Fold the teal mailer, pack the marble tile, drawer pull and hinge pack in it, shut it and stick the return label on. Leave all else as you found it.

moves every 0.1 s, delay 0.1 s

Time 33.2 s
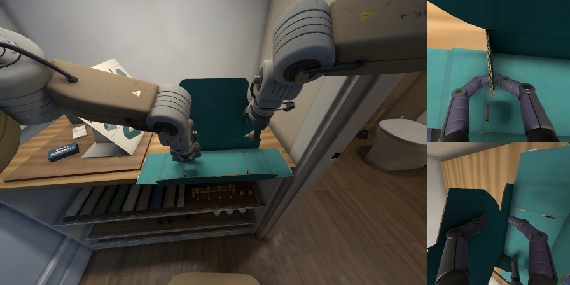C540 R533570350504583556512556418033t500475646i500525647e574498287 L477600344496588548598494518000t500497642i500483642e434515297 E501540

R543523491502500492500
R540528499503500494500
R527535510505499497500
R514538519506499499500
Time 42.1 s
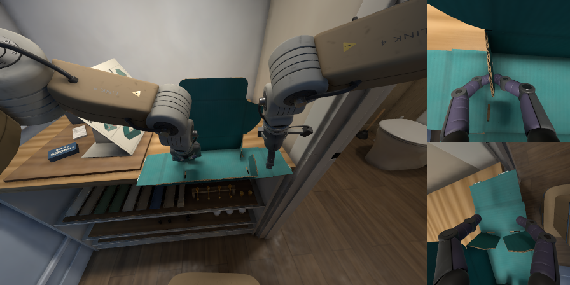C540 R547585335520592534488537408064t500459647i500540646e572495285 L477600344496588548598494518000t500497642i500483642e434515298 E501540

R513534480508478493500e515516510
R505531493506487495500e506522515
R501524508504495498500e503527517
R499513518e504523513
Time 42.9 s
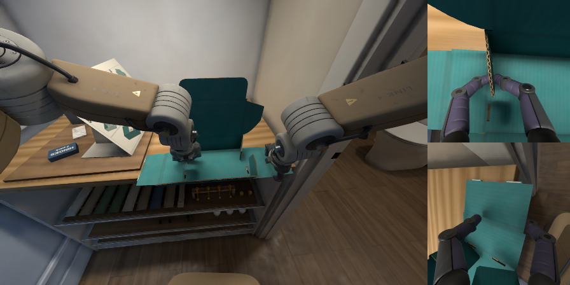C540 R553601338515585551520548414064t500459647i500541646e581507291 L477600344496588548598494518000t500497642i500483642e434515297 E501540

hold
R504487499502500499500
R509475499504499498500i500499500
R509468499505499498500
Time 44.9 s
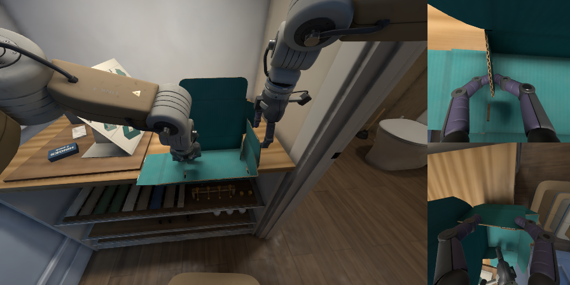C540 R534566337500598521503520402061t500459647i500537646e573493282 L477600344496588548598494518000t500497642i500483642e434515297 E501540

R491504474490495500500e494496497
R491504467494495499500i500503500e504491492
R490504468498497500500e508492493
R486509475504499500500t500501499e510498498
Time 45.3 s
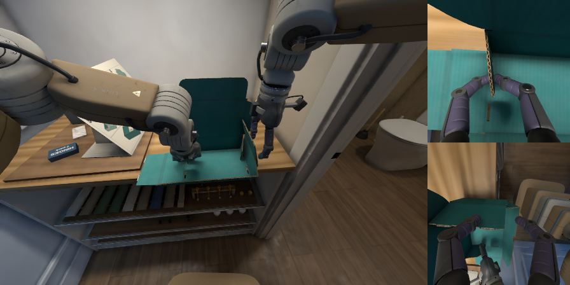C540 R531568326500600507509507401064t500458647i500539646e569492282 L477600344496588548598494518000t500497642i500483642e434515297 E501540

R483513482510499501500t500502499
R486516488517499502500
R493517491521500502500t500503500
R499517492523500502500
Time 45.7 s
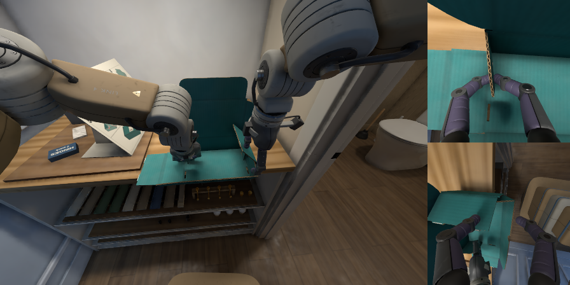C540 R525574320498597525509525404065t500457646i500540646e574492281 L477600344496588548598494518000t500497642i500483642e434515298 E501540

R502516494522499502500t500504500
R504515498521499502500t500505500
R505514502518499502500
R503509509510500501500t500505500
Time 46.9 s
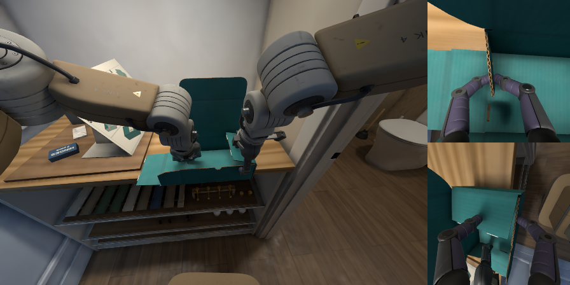C540 R519582330497592539508539408063t500462646i500542646e570497286 L477600344496588548598494518000t500497642i500483642e434515298 E501540

hold
Rt500499500
Ri500496500
R499501501
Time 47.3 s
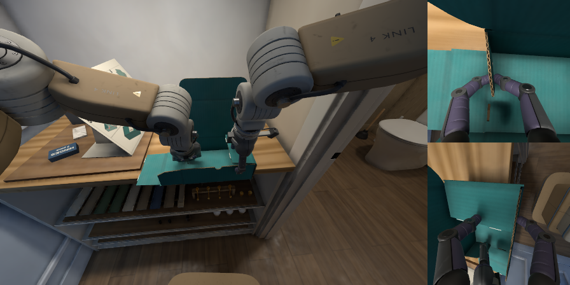C540 R517583330497594533509533406065t500460646i500541647e566499287 L477600344496588548598494518000t500497642i500483642e434515298 E501540

R498507502495501499500
R498513502490501499500
R501517504487500498500i500497499
R505518505486500496500
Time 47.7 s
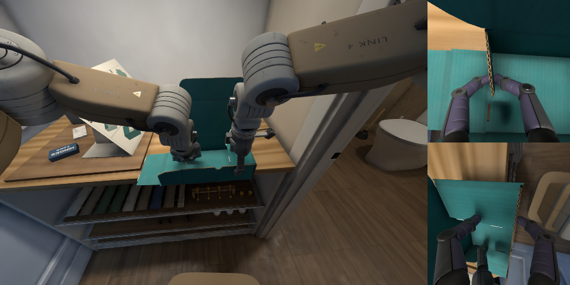C540 R517587330498597524509524403065t500459646i500540647e565501289 L477600344496588548598494518000t500497642i500483642e434515298 E501540

R509516505488501494500i500496499
R511514504490501493500i500496500
R514511503493500493500
R516510501496499494500i500495500
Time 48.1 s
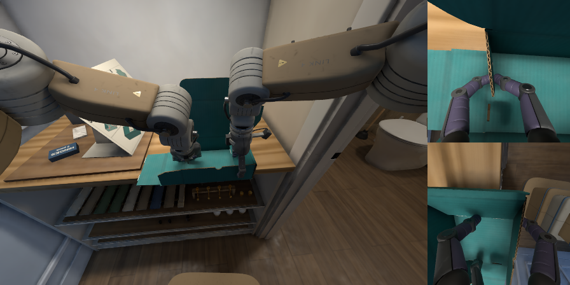C540 R520593331506600508509507401066t500459646i500541646e557507291 L477600344496588548598494518000t500497642i500483642e434515298 E501540

R515507493500492496500
R513503484504483498500t500501500i500495500
R511500486504476499500i500499500
R511499492502472498500t500502500i500502500
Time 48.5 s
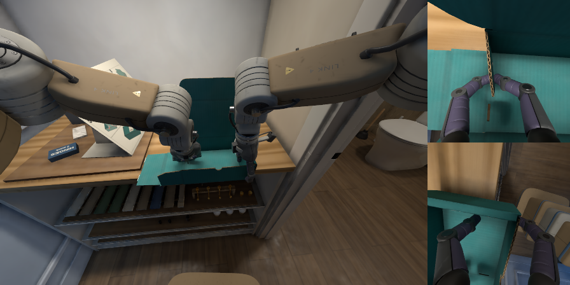C540 R526596327509599511526509404062t500458646i500537646e560506291 L477600344496588548598494518000t500497642i500483642e434515297 E501540

R510499497500470497500i500503500
R510499498499470497500e510491495
R510499500500470497500t500503500e509491494
R509499501500471497500
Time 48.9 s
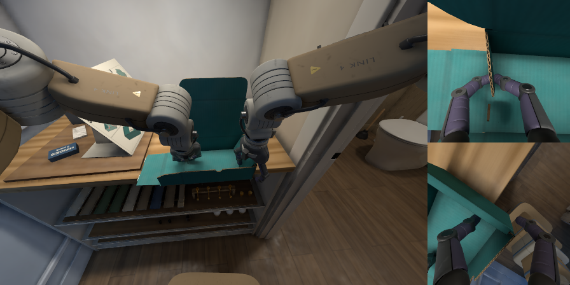C540 R530595327507599515565507425065t500458646i500539646e566502289 L477600344496588548598494518000t500497642i500483642e434515298 E501540

R507498505501471496500
R505498509502471495500t500504499
R504498510503470494500
R504498511504472494500e503501501
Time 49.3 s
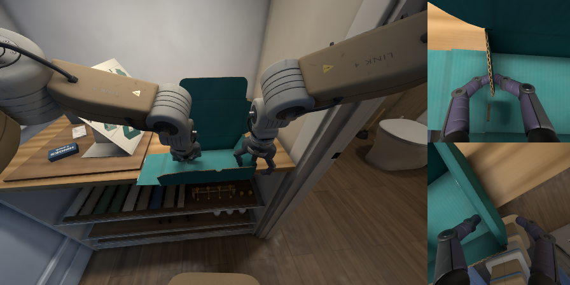C540 R533595329505598520592503460063t500460646i500539646e569499287 L477600344496588548598494518000t500497642i500483642e434515297 E501540

R503499515507475495500t500502500e505503502
R502500520511478496500
R500501522514482496500
R499501520515486497500e507508506
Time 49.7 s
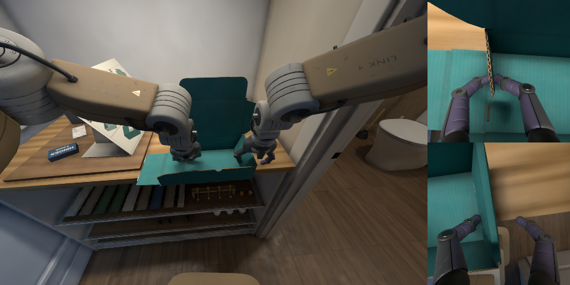C540 R533594337503594533600499495063t500460646i500540646e570499288 L477600344496588548598494518000t500497642i500483642e434515298 E501540

R499501513510492499500e509509506
Re505505503
R500499500501500500500
hold
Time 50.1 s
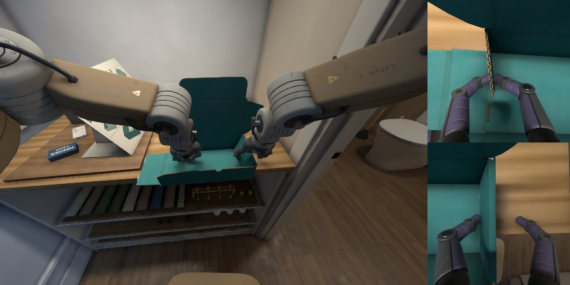C540 R533595342500590544600497505063t500460646i500540646e572501289 L477600344496588548598494518000t500497642i500483642e434515298 E501540

R499499500501500499500t500501500i500495500
R496500503504499496500t500500501
R493500506508498493500i500495500e481505503
R492501507509497491500i500495500e479509505
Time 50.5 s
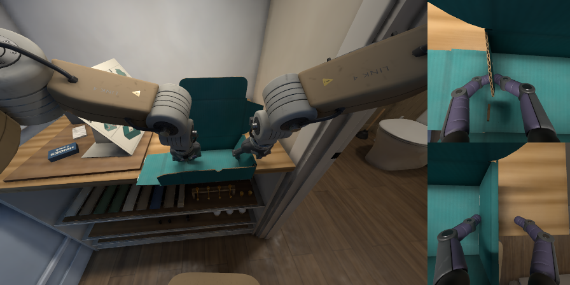C540 R532595343503588547600494505060t500459646i500536646e570501289 L477600344496588548598494518000t500497642i500483642e434515298 E501540

R492501507509497491500t500500499i500495500e476509504
R492502507510497491500t500500499i500495500e474508502
R492502507510497491500i500495500e475510502
R493502507510497491500i500495500e477515504
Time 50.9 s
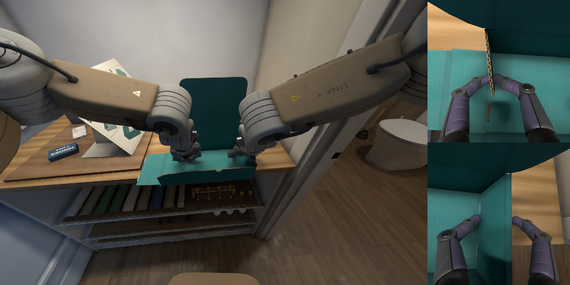C540 R529596346511580559598480508055t500459646i500531646e561505290 L477600344496588548598494518000t500497642i500483642e434515298 E501540

R494502506509497491500i500495500e478515503
R495501504506498494500i500495500e483510501
R496500501i500496500
R500500500i500496500
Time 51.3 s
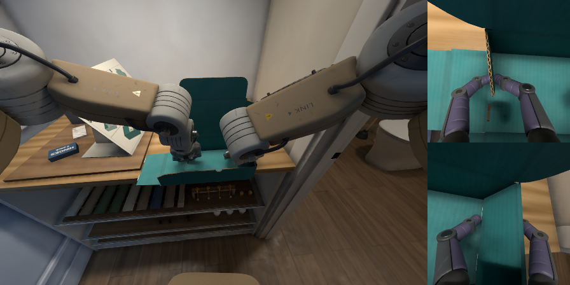C540 R527596349517572568595469509049t500459646i500525646e553509291 L477600344496588548598494518000t500497642i500483642e434515298 E501540

R502500500t500501501i500499500
R503499500499500503500t500511499i500486496
R504498500499501506500t500522496i500474489
R505498500498501508500t500528493i500467484
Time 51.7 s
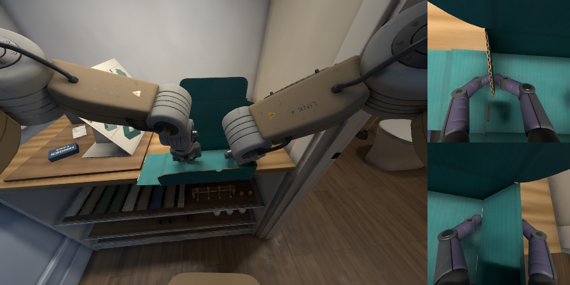C540 R528596349515573567596472509040t500463646i500520646e554509292 L477600344496588548598494518000t500497642i500483642e434515298 E501540

R503498499498500508500t500519495
R501497499499499508500t500516495i500469484
R499497498499499509500t500512497i500471486
R499497498498500509500
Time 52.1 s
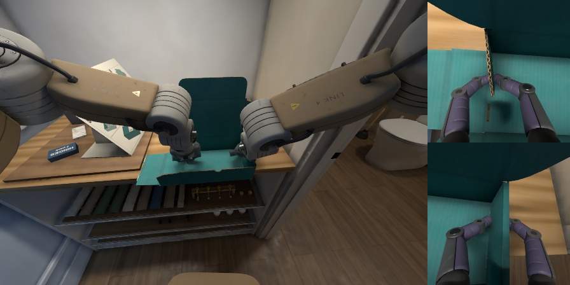C540 R530596349507575566598483509010t500481642i500508642e562508292 L477600344496588548598495518000t500497642i500483642e434515297 E501540

R499497499498500509500t500514496i500473486
R498498499499500508500t500515494i500472485
R497498499499499508500t500515494
R496498498500499506500t500515494i500473485
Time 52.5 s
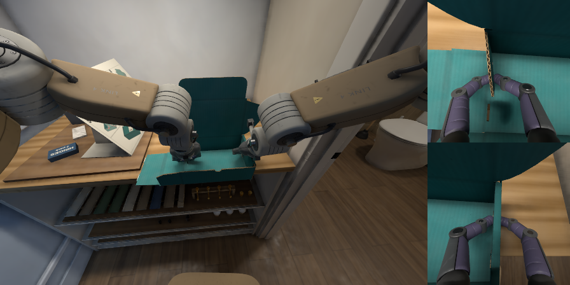C540 R531596349499577564599495509003t500484643i500504643e571508293 L477600344496588548598495518000t500497642i500483642e434515297 E501540

Ri500473484
R495498499500500501500t500516493
hold
hold
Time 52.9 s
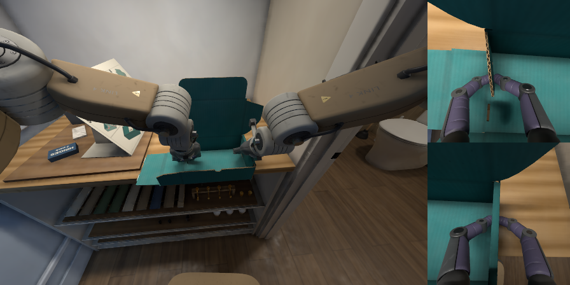C540 R531596349496577564600498509003t500484644i500504643e574508293 L477600344496588548598495518000t500497642i500483642e434515297 E501540

R495501498503501500500t500513494i500477487
R494503498506503499500t500509496i500482491
R494505497507504498500t500506498i500486494
R494507497507503498500t500504498i500488495
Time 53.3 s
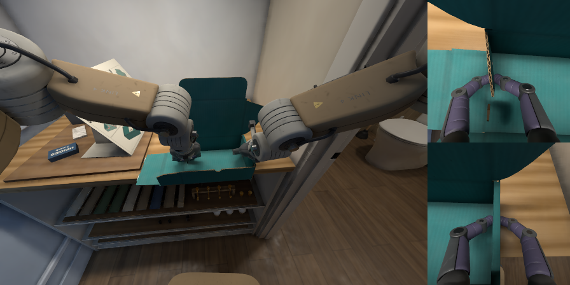C540 R531596349499573569600496505003t500484644i500504644e571509293 L477600344496588548598495518000t500497642i500483642e434515298 E501540

R494510498507502498500t500502499i500490496
R495511498507502499500t500501500i500490496
R495510498508502499500t500499500i500490496
R495512498507501500500
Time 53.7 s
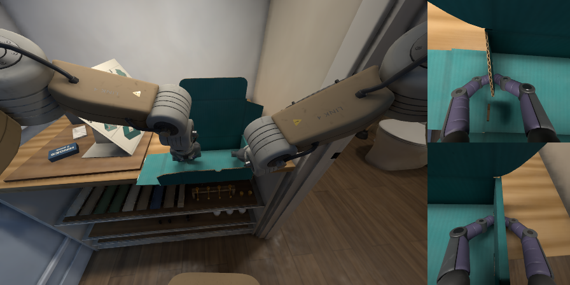C540 R530598349504565576600493501006t500484643i500507645e564512295 L477600344496588548598494518000t500497642i500483642e434515298 E501540

R497512498506500500500
Ri500488495
R499509499t500500501
hold
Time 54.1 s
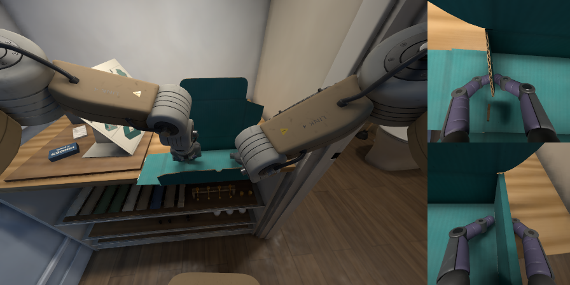C540 R530599349507563577600491498009t500484643i500510646e559514295 L477600344496588548598494518000t500497642i500483642e434515298 E501540

hold
Ri500488495
R500499500500500500500 L500499500500500500500
hold
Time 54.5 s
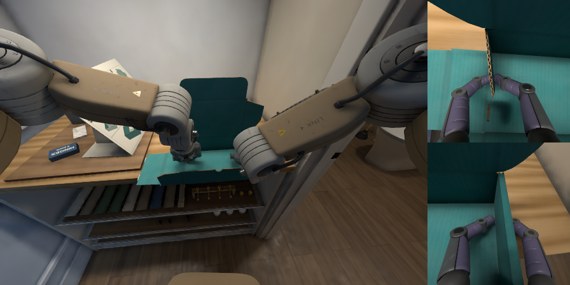C540 R530599349508563577600490497009t500484644i500510646e558514295 L477600344496588548598494518000t500497642i500483643e434515298 E501540

hold
Rt500502499i500487495 Lt500492496i500512496
hold
R500501497502498502500t500501500 L500503498t500494497i500510497
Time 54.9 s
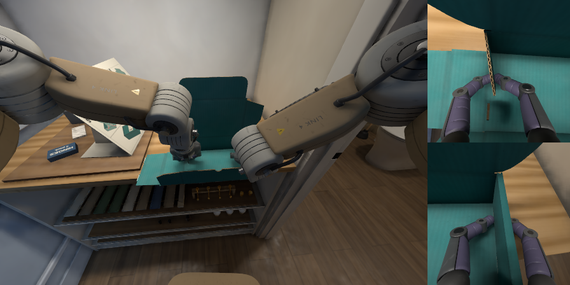C540 R530599349509563577599490496007t500484644i500508646e557513293 L477599343496588548598494518000t500498643i500484644e434514296 E501540

R500504495504496503500 L500507498t500495498i500509498
R499506494505495504500 L500511498i500508498
R500507494504495504500 Lt500496498i500507499
Ri500486494 Lt500497499
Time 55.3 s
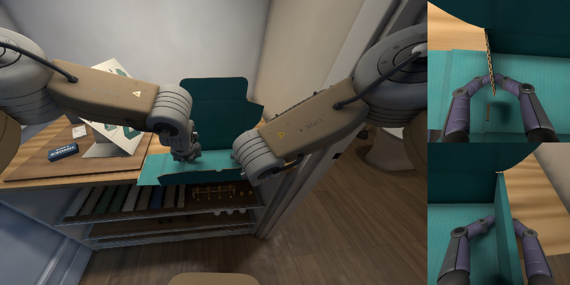C540 R530599349507561579600491498008t500485644i500510647e558514294 L477600344496587549598494518000t500498643i500484643e435515297 E501540

Li500506500
hold
Li500505500
hold
R501499499500500500500 L501499499500500500500
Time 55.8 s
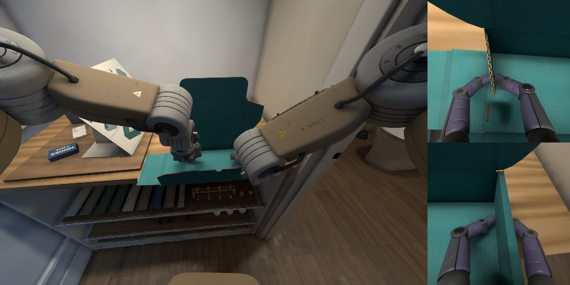C540 R530599348507562578600491498008t500485644i500510647e558514294 L477600344496587549598494518000t500498643i500484643e435515297 E501540

hold
Li500506499
Ri500488495 Li500507498
Lt500496498
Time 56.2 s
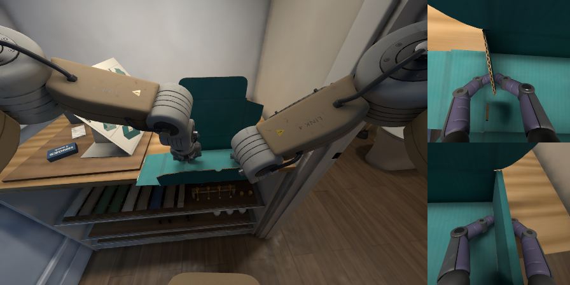C540 R530599348509563577599490496007t500484644i500508647e557513293 L477599343496587549598494518000t500499644i500483644e435514296 E501540

R500501498502497502500 L500502499
R499503497504497503500 L500504499i500506499
R500505497505496504500i500487494 L500507499
R500507497506495504500 L500509500
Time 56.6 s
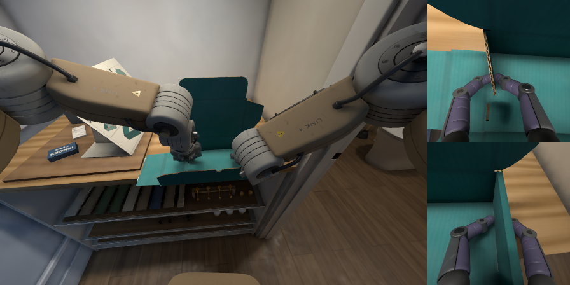C540 R530599348508562578600491497007t500485644i500508647e557514294 L478599343496587549598494518000t500499644i500483644e435514297 E501540

R500508496506495504500 L500511500
hold
R501508497
hold
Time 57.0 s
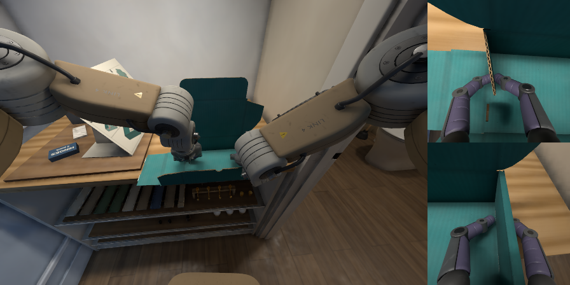C540 R530599348506562578600492499009t500485644i500511648e559514295 L478600344496587550598494518000t500498643i500483643e435515297 E501540

hold
R501499500500500500500 L501499500500500500500
hold
hold
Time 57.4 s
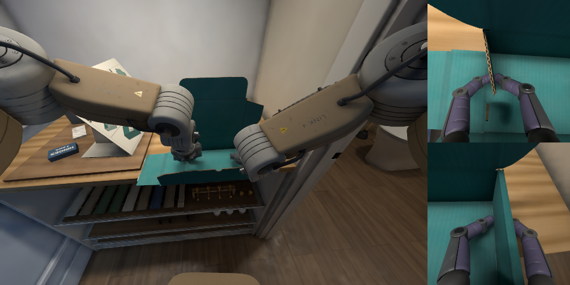C540 R530599348509565575600491497008t500484644i500509647e559513294 L478599344496587549598494518000t500499644i500483644e435514297 E501540

Rt500502499i500488494
hold
R499501497503498502500 L500502499
R500505496506496503500t500501500i500487494 L500507499
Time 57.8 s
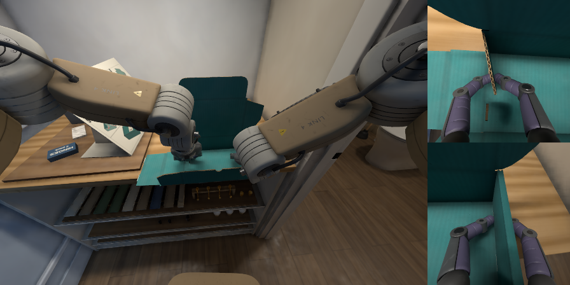C540 R530599348508563577600491497008t500485644i500509647e558513294 L478599343496587550598494518000t500499644i500483644e435514297 E501540

R500508495508495504500 L500510499
R500508495507496504500 L500511499
hold
R501508497i500484493
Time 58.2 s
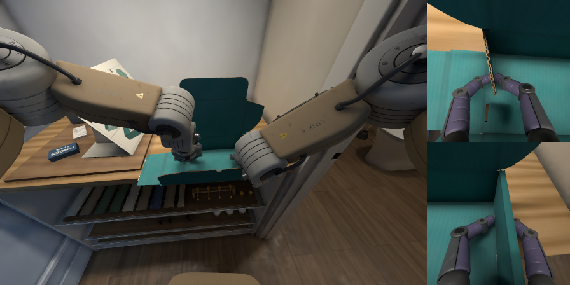C540 R530599348505561579600492499010t500485644i500512648e559514295 L478600344496586551598494518000t500499643i500483644e436515297 E501540

L499510499
hold
R502508497509497503500
R502509497
R502509497509497503500
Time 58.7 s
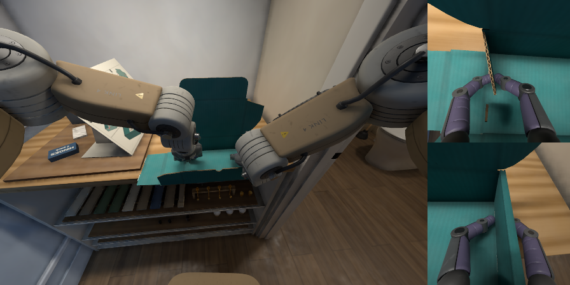C540 R529599348505562579600492500010t500485644i500512648e559514295 L478600344496586551598494518000t500499643i500483643e436515297 E501540

hold
hold
R501499499500500500500 L500499499500500500500
hold
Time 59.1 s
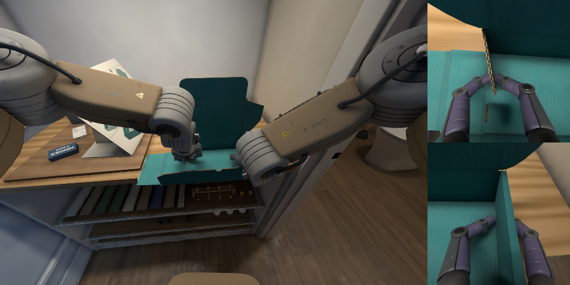C540 R529599348505563578600492500011t500485644i500513648e559514295 L478599344496586550598494518000t500499643i500483644e436515297 E501540

R500499500
Rt500501499i500486494 L500500499
hold
R499501499504498502500 L500502499
